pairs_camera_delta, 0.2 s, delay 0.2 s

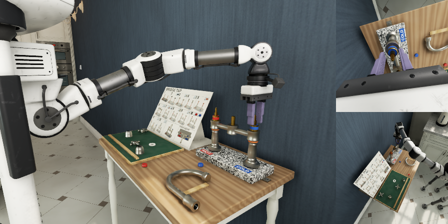R 301 29 697, 2 98 20, -85 12 -52, 35. Base. Camera 372, -1 -98 -20

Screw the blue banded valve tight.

position x=+0 y=+3 z=+1 rotation rx=+0.0 ry=+0.1 rz=+0.0 grip=-35 | base forward=+0 left=+0 turn_left=+0.0
